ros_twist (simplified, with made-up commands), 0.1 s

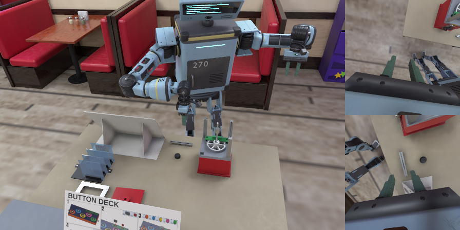R 348 -203 190, 0 0 -100, 92 -39 0, 42. L 379 369 429, 16 -8 -98, -42 -91 0, 36. Base. Camera 1500 -415 1074, -81 10 -58, 16 99 -5

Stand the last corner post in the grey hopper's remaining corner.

right_twist: {linear: {x: 0.001, y: 0.000, z: -0.238}, angular: {x: 0.00, y: 0.00, z: 0.00}}
right_gripper: {position: 0.042}
left_twist: {linear: {x: 0.000, y: 0.000, z: 0.000}, angular: {x: 0.00, y: 0.00, z: 0.00}}
left_gripper: {position: 0.036}
cmd_vel: {linear: {x: 0.000, y: 0.000}, angular: {z: 0.00}}
